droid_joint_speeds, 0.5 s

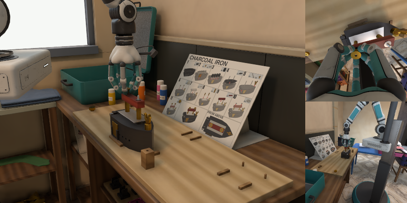R joints -31 18 129 -1 33 168, 405 202 191, 1 -1 -100, -72 -69 0, 22, tips 0 -19 147, 19 -6 147, 11 15 147, -11 15 147, -19 -6 147. Torso joints 768. Base. Camera 398 -746 428, 10 95 -29, 99 -10 -1

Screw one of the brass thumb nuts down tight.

[0.01, 0.01, -0.01, 0.01, 0.01, -1.04, 0.81, 0.000, -0.014, 0.001, 0.015, -0.004, 0.001, 0.009, 0.012, 0.001, -0.010, 0.013, 0.001, -0.014, -0.003, 0.001, 0.000, 0.000, 0.000, 0.000]
